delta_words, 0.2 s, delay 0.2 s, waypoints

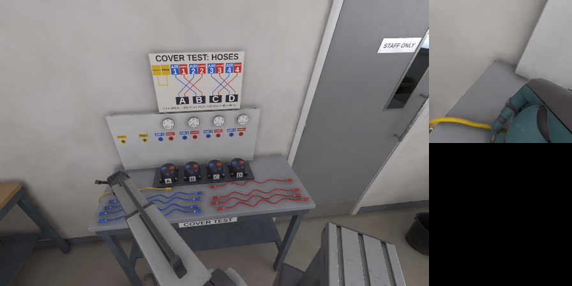R -544 831 725, -34 94 -4, -12 0 99, 0, tips 16 40 121, 20 49 117, 6 37 86, -8 31 78, -18 32 70. Base. Head -64 35. Camera 1696, 0 58 82, 100 0 0

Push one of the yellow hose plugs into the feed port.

R left 6 up 21 near 1 ccw 1 open 7t499489501i496517506m500500500r500499499l501500500 B500500501 E501500
